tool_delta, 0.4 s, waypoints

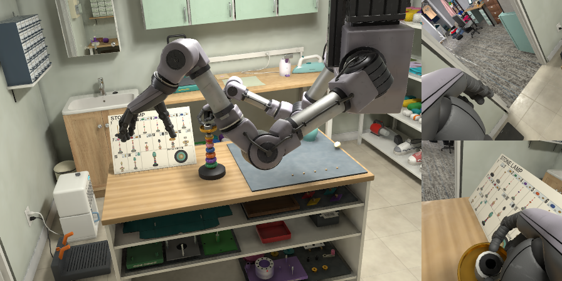R -61 652 1626, -18 92 -34, -83 4 56, 20, tips 15 23 109, 23 71 111, 5 45 63, -12 43 56, -28 40 51. L -183 366 892, 0 100 0, 98 0 -18, 96, tips 15 12 123, 26 -105 124, 5 -106 125, -16 -106 122, -40 -102 103. Base. Camera 901, -3 41 91, 100 8 0

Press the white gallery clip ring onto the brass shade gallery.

R501500499500500500507t499494500i500504499m500499503r500499503l500499502 L500500500
